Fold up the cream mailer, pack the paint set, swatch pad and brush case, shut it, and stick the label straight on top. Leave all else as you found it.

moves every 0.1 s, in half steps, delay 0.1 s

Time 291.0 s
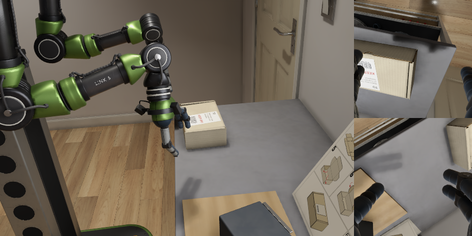C527 R490613450527592527527466590079t500451646i512548647m488548647e399563423 L479614552515597483495518598126t500575645i512426647m488426647e386563537

R497506418480456505500
R499506419480458505500
R498508417480458505500
R499508421482460505500
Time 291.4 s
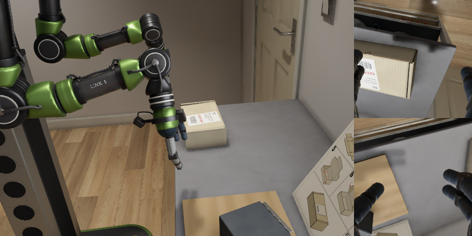C527 R490614437518596523505476597079t500451646i512548647m488548647e396563425 L479614552515597483495518598126t500575645i512426647m488426647e386563537

R497506443487470503500
R498502468
hold
hold
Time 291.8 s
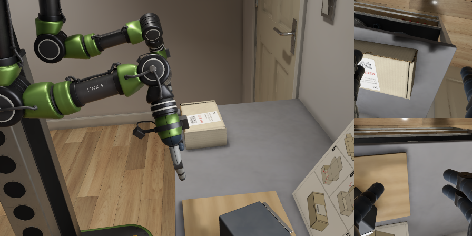C527 R489615428512597519490482598079t500451646i512548647m488548647e395563427 L479614552515597483495518598126t500575645i512426647m488426647e386563537

R498498499498500499500
hold
hold
hold
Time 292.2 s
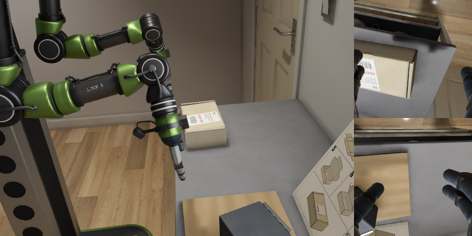C527 R489615427513598518489483598079t500451646i512548647m488548647e395563427 L479614552515597483495518598126t500575645i512426647m488426647e386563537

hold
R498500501
L498500501
hold
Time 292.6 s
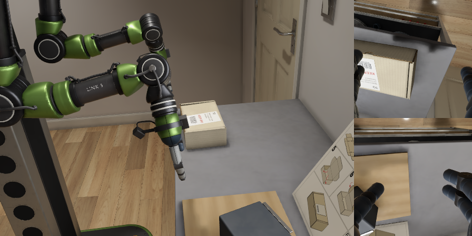C527 R489615428513598518489483598079t500451646i512548647m488548647e395563427 L479614552515597483495518598126t500575645i512426647m488426647e386563537

hold
R498498499 L498500499
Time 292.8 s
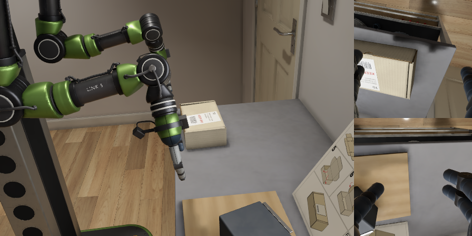C527 R489615428513598518490483598079t500451646i512548647m488548647e395563427 L479614553515597483495518598126t500575645i512426647m488426647e386563537

hold
hold
hold
hold
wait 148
done
